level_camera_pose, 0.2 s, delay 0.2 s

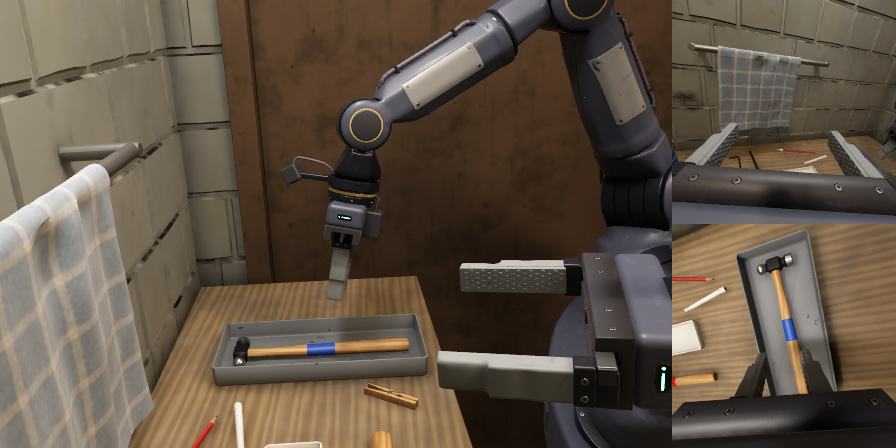R -17 359 759, -20 97 -15, 12 17 98, 40. L 78 198 360, -95 7 30, 29 -4 95, 110. Camera 468, -2 33 94, 100 5 0
R496590440480597485512517598040 L520550340405507530529496595110

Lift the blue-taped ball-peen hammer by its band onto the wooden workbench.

R493594440469595498498501600040 L520550340405507530530496595110
